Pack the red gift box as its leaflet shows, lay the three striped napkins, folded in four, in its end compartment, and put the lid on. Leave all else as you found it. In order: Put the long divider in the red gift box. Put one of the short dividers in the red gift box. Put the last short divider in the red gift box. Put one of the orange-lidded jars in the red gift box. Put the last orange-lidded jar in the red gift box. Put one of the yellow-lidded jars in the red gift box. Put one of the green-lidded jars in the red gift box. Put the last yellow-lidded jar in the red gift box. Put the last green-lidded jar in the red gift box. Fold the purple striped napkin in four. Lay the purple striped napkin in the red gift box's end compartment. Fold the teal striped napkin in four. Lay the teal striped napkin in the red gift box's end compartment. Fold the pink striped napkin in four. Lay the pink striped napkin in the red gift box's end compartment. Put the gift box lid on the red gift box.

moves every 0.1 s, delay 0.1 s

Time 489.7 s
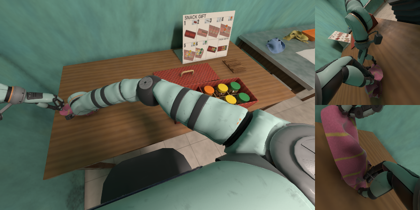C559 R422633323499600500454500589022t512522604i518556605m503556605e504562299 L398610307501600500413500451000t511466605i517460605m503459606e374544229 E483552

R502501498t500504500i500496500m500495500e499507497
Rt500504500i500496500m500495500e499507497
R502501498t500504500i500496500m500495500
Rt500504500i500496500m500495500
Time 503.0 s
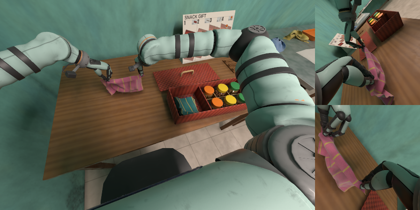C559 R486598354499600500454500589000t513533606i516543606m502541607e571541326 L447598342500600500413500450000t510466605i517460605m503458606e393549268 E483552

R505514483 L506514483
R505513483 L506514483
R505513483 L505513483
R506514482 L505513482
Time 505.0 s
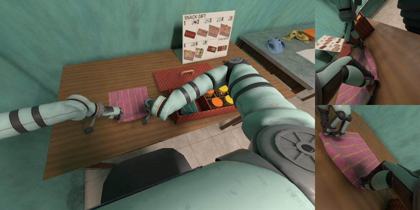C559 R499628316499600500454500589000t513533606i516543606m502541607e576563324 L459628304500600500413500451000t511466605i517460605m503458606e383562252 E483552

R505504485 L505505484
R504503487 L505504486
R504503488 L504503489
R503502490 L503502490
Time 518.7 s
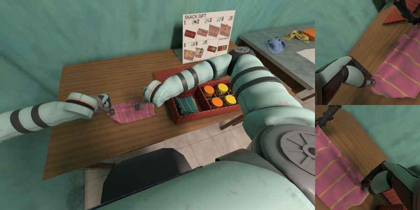C559 R495615326500600500463500593000t511531604i516541605m503541604e574554326 L450615314501600500512500401000t512468606i514457606m503459606e386566255 E483552

R501482501500499500500 L500482498
R501482501500498500500 L500482497499498500500
R501483501 L500482497
R501485500500499499500 L500484498500498500500
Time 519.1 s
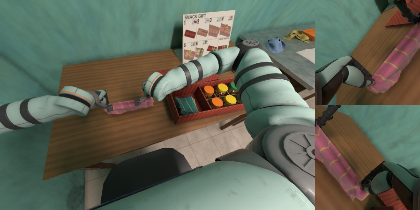C559 R495608327500600500461500592000t511531604i516541605m503541604e576549326 L450608314500600500515500401000t513468606i514457606m503459606e386561257 E483552

R501486500 L500487499
R501488501500499500500 L500489498500499500500
R501491500500499500500 L500490498500499500500
R501492500 L500492499
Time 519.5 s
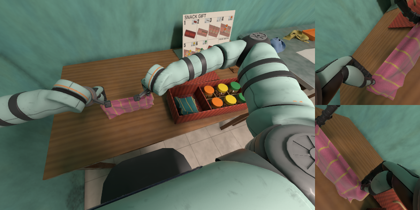C559 R496602327500600500460500592000t511531604i516541605m503541604e576545326 L450602313500600500517500402000t513468606i514457606m503459606e386557258 E483552

L500495499
R501498499500499500500
hold
hold
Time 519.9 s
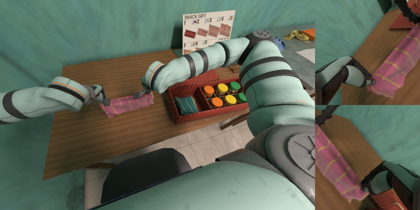C559 R496600328500600500459500591000t511531604i516541605m503541604e577544326 L450600313500600500518500402000t513468606i514457606m503459606e386556258 E483552

hold
hold
hold
hold
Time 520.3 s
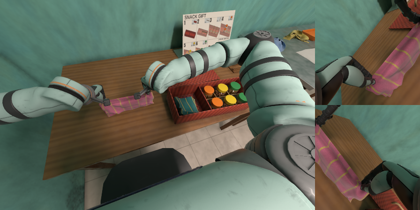C559 R496600328500600500459500591000t511531604i516541605m503541604e577544326 L450600313500600500518500402000t513468606i514457606m503459606e386556258 E483552

hold
hold
hold
hold
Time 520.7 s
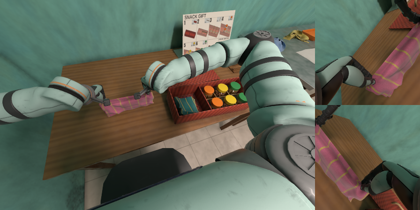C559 R496600328500600500459500591000t511531604i516541605m503541604e577544326 L450600313500600500518500402000t513468606i514457606m503459606e386556258 E483552

hold
hold
hold
hold
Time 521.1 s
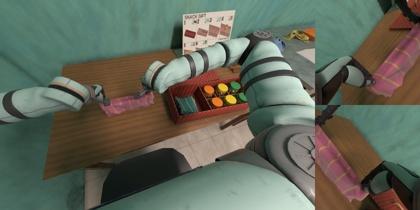C559 R496600328500600500459500591000t511531604i516541605m503541604e577544326 L450600313500600500518500402000t513468606i514457606m503459606e386556258 E483552

hold
hold
hold
hold
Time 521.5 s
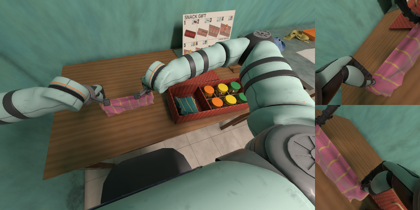C559 R496600328500600500459500591000t511531604i516541605m503541604e577544326 L450600313500600500518500402000t513468606i514457606m503459606e386556258 E483552

hold
R499487505 L498487505
R499475507 L498475507
R504474492 L502473491
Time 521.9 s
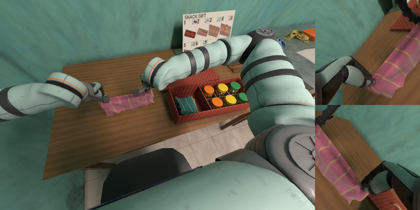C559 R495597329500600500459500591000t511531604i516541605m503541604e577542326 L449596315500600500518500402000t513468606i514457606m503459606e386554258 E483552

R507480479 L506480478
R501501497 L501502498
R495520520 L493519520
R499507505 L498506505
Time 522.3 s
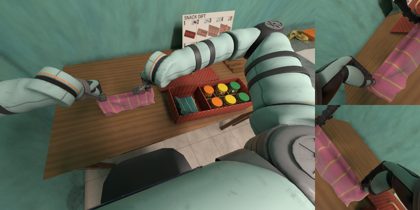C559 R495594328500600500459500591000t511531604i516541605m503541604e577538326 L450593314500600500518500402000t513468606i514457606m503459606e385550259 E483552

R506487481 L505487481
R503499492 L502499491
R497521513 L496521513
R498522511 L496522511
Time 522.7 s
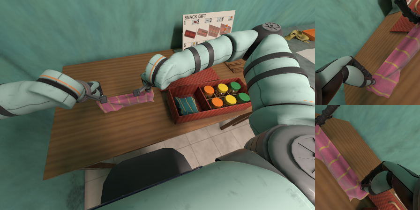C559 R496595328500600500459500591000t511531604i516541605m503541604e577539326 L450595313500600500518500402000t513468606i514457606m503459606e385551259 E483552

R501512498 L500512498
R502504494 L502504494
R502500495 L501500495
hold
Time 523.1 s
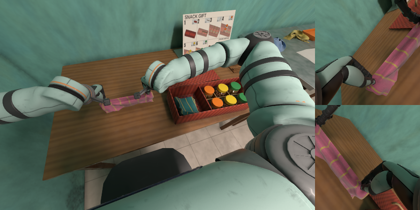C559 R496600328500600500459500591000t511531604i516541605m503541604e577544325 L450600313500600500518500402000t513468606i514457606m503459606e386555258 E483552

R501499499
hold
hold
hold
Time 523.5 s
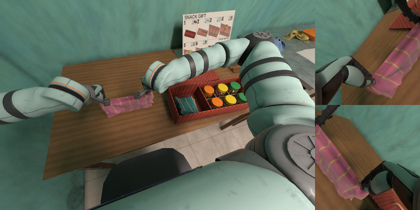C559 R496600328500600500459500591000t511531604i516541605m503541604e577544326 L450600313500600500518500402000t513468606i514457606m503459606e386556258 E483552

hold
hold
hold
hold
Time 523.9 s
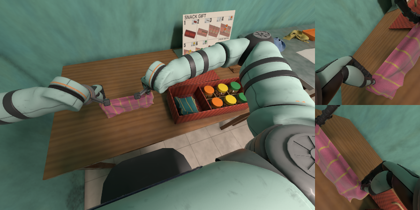C559 R496600328500600500459500591000t511531604i516541605m503541604e577544326 L450600313500600500518500402000t513468606i514457606m503459606e386556258 E483552

hold
hold
hold
hold
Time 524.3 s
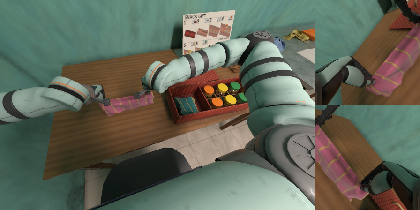C559 R496600328500600500459500591000t511531604i516541605m503541604e577544326 L450600313500600500518500402000t513468606i514457606m503459606e386556258 E483552

hold
hold
hold
hold
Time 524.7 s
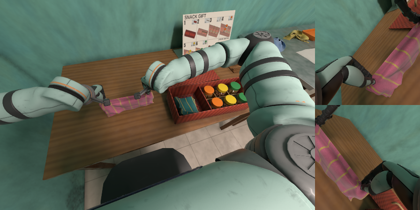C559 R496600328500600500459500591000t511531604i516541605m503541604e577544326 L450600313500600500518500402000t513468606i514457606m503459606e386556258 E483552

hold
hold
hold
hold
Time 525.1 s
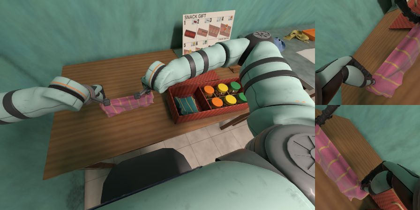C559 R496600328500600500459500591000t511531604i516541605m503541604e577544326 L450600313500600500518500402000t513468606i514457606m503459606e386556258 E483552

hold
hold
R500499502 L499499502
R499499506 L498499506
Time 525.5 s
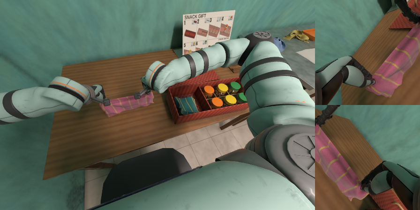C559 R496600328500600500459500591000t511531604i516541605m503541604e577544326 L450600313500600500518500402000t513468606i514457606m503459606e386556258 E483552

R498499509 L497499509
R497499510 L496499510
R497500512 L496499512
R497500514 L496499514
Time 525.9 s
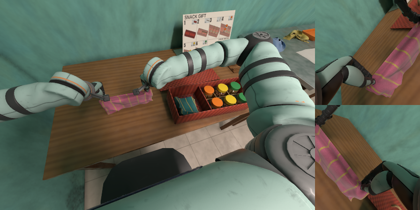C559 R494600332500600500459500591000t511531604i516541605m503541604e577544326 L448600318500600500518500402000t513468606i514457606m503459606e386556258 E483552

R496499515 L495499514
R496499515 L495499515
R496499515 L495499515
R496500515 L495500515
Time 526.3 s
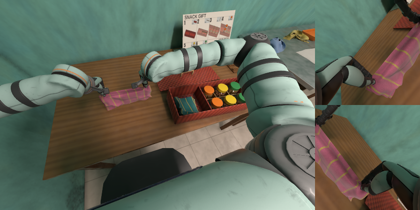C559 R492600339500600500459500591000t511531604i516541605m503541604e576545326 L446600325500600500518499402000t513468606i514457606m503459606e387556260 E483552

R497503513e496502501 L496503513
R498506509 L497506509
R500509502 L499509501
R502512494 L501511494
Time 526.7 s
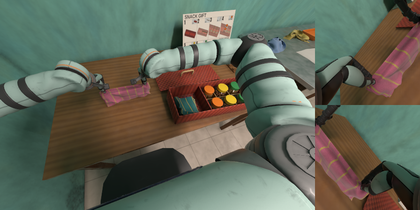C559 R490602344500600500459500591000t511531604i516541605m503541604e575546326 L445602329500600500518500402000t513468606i514457606m503459606e389558261 E483552

R504512490 L503512490
R505511489 L504512488
R505511488 L503511488
R504510488 L503509488
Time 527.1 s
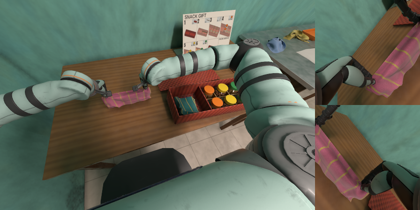C559 R492608340500600500459500591000t511531604i516541605m503541604e575549326 L446608326500600500518500402000t513468606i514457606m503459606e388561260 E483552

R504508490 L503508489
R504506491 L503507490
R503505492 L502505492
R503504493 L501503494
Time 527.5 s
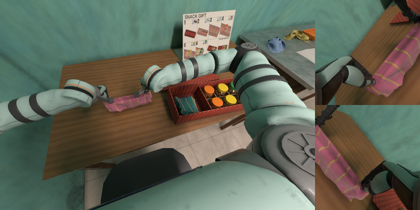C559 R493611336500600500459500591000t511531604i516541605m503541604e576552326 L447611321500600500518500402000t513468606i514457606m503459606e388564258 E483552

R502502496 L501502496
hold
hold
hold
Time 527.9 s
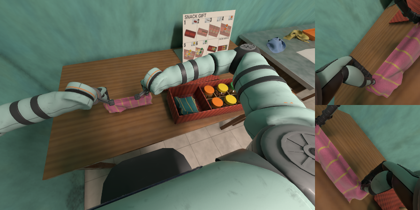C559 R493612335500600500459500591000t511531604i516541605m503541604e576553326 L447612321500600500518500402000t513468606i514457606m503459606e388565258 E483552

hold
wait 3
R502502496 L501502496
R502504494 L501504494
R503506493 L502506492
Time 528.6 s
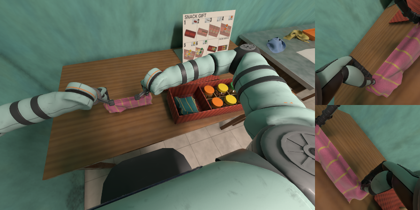C559 R494613334500600500459500591000t511531604i516541605m503541604e576553325 L448613320500600500518500402000t513468606i514457606m503459606e388565257 E483552

R503507491 L503507491
R504508490 L503508490
R504509489 L503509489
R504510489 L503509489
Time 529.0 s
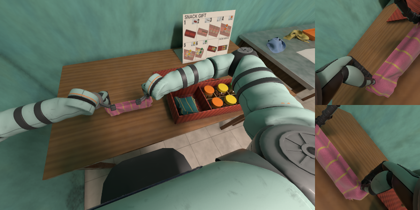C559 R495616331500600500459500591000t511531604i516541605m503541604e576556325 L449616317500600500518500402000t513468606i514457606m503459606e388567256 E483552

R504509489 L503509489
R504509489 L503510488
R504509489 L503509488
R504509489 L503509489
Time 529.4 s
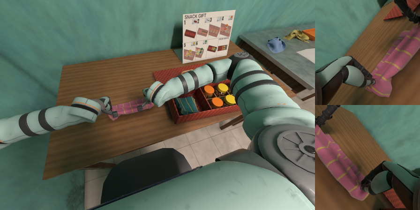C559 R496621327500600500459500591000t511531604i516541605m503541604e576559325 L450621312500600500518500402000t513468606i514457606m503459606e388571254 E483552

R504509488 L503509489
R504508488 L503508488
R504508488 L503508487
R504508487 L504508488
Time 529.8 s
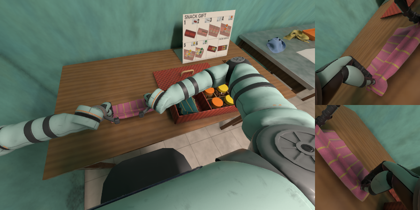C559 R497625322500600500459500591000t511531604i516541605m503541604e576563324 L451625308500600500518500402000t513468606i514457606m503459606e388574252 E483552

R505508488e499506498 L504508488
R505508488e499505498 L503507488
R504507489 L503507488
R504506490 L503506489
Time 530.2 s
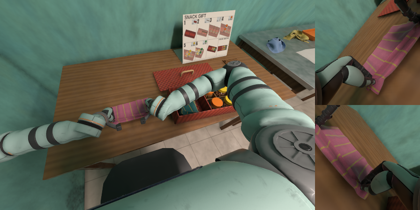C559 R499629317500600500459500591000t511531604i516541605m503541604e576566323 L453629303500600500518500402000t513468606i514457606m503459606e388578250 E483552

R503505491 L503505491
R502504492 L502504493
R503503494 L501503494
R502501496
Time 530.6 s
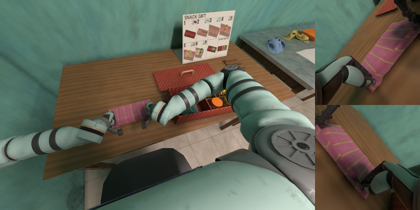C559 R500632314500600500459500591000t511531604i516541605m503541604e576569322 L454632299500600500518500402000t513468606i514457606m503459606e389581249 E483552

hold
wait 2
Rt503512496i501493497m501499499 Lt501484494i502511496m500503498
Rt502502498i502503500m500507500 Lt500496497i503501499m500494499
Rt502491500i502516501m500516501 Lt499509499i503487500m500484500
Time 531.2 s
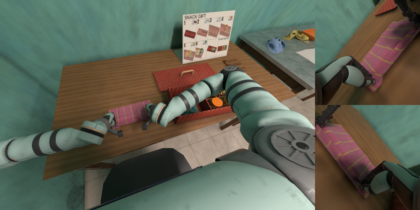C559 R500632313500600500459500591000t511532604i517542605m504542605e576570322 L454632299500600500518500402000t514468606i515457606m503459606e389581249 E483552

Rt501486501i500518501 Lt499514499i502483500m500482500
Rt500486501i500516500m500513501 L501499499t499514500i502483499m500485500
Rt500492500i500507499m500507500 Lt500508500i501490499m500493500
Rt500497500 Lt500503500
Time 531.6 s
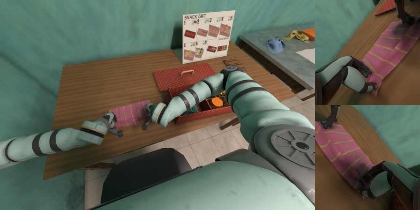C559 R500632313500600500459500591027t512519605i518560606m503558606e576570322 L454632299500600500518500402027t513481605i518441605m503441605e389581248 E483552

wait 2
Li500501500
hold
L500498499
R501498499
R501497499 L501497499
R500497500 L501497499
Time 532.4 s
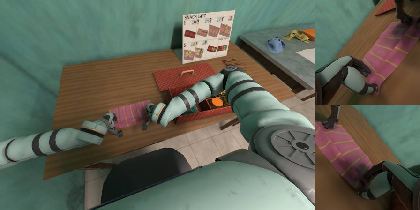C559 R500632313500600500459500591030t512518605i518560605m503561605e576570322 L454632299500600500518500402030t513482605i518440605m503440605e389581248 E483552

R500497499 L500497499
R500496499 L500496499e501495504
R500494499 L501494499
R501492499 L501492500
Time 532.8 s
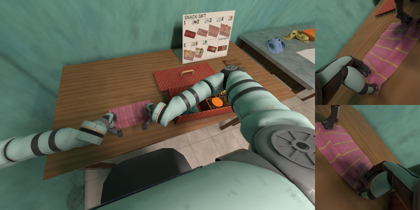C559 R500631313500600500459500591030t512518605i518560605m503561605e576569322 L454631299500600500518500402030t513482605i518440605m503440605e388580249 E483552

R501490499 L500490499
R500488499 L500488499
R500486499 L501486499
R500486499 L501486499
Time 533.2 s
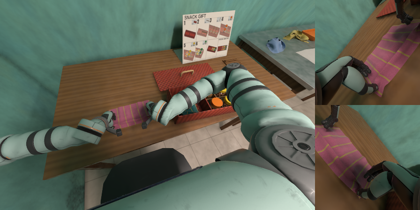C559 R500627313500600500459500591030t512518605i518560605m503561605e576567323 L454627299500600500518500402030t513482605i518440605m503440605e388578250 E483552

R500487499 L500487499
R501489499 L500489499
R501491499 L500491499
R500494499 L501494500
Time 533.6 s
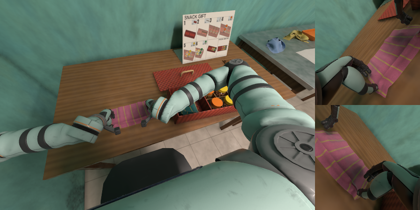C559 R500622313500600500459500591030t512518605i518560605m503561605e576564324 L454622298500600500518500402030t513482605i518440605m503440605e387575251 E483552

L501497500
hold
hold
R499500504t500506500i500496501m500495500 L498499503500499500500t500495500i500504500m500505500
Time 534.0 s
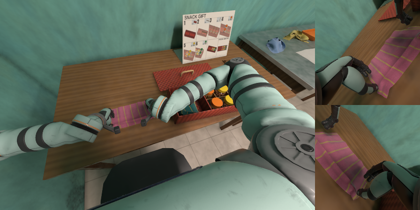C559 R500621313500600500459500591030t512518605i518560605m503561605e576563324 L454621299500600500518500402030t513482605i518440605m503440605e387575252 E483552

R498500509 L496500507
R497501512i500496500 L495501511t500495500i500504500
R495502514501501500500t500504499e498497501 L495502513t500497499i500501500
R495502516t501508498i500495498m500498499 L494502515500499501500t500493498i500504499m500502499
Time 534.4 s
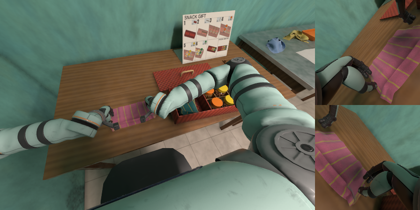C559 R499622318501600500459500591020t513523605i518556605m503556605e577563324 L452622303500600500519500402021t513477605i518444605m503444605e387574252 E483552

R494502518t500499500i500499500m500499500 L492502516t500499500i500501500m500501500
R494502519t500498500 L492503517t500496499i500503499m500502499
R494503519t500496501 L492503517501499500500t501492498i500505499m500503499
R495505518500501501500 L493505516t500502501i500499501m500499501
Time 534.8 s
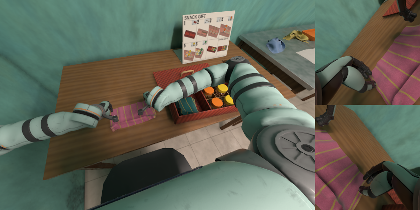C559 R496624326501600500459500591018t513525604i518555605m503555605e576562324 L449624311499600499520500402014t513473603i518446604m503446605e387574252 E483552

R496507515 L494508513m500498501
R497511510 L496511508
R499513505 L499512504
R500512502 L500511502
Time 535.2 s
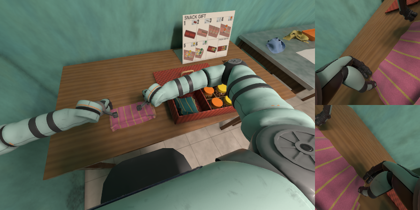C559 R494629332500600500460500592019t513523604i518555605m503555605e575564324 L446629316500600500520500402018t513475605i518445606m503445605e388575253 E483552

R500510501 L500510501t500501500
R500508500 L500507500
R500505500 L500504499
L501502499
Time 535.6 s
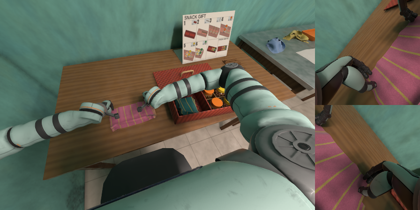C559 R494634333500600500460500592019t513523604i518555605m503555605e574568323 L446633317500600500520500402019t513476605i518445606m503445605e389578252 E483552

Rm500501500
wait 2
Rt500501500
Rt500503500i500498500m500498500 Lt500497500i500504500m500503500
R501500499t500505500i500496500m500495500 Lt500495500i500506500m500505500
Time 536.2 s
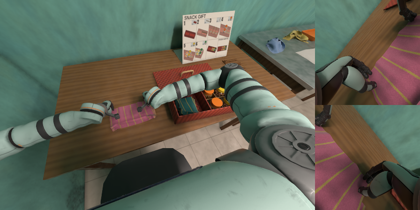C559 R494634334500600500460500592019t513523604i518555605m503555605e574568323 L446634317500600500520500402019t513476605i518445606m503445605e389578252 E483552

R501501499t500505500i500495500 L500500499t500495500i500506500m500505500
Rt500505500i500495500m500495500 Lt500495500i500506500m500506500
Rt500505500i500495500m500495500 Lt500495500i500506500m500506500
R500501500t500505500i500495500m500495500 Lt500495500i500507500m500506500
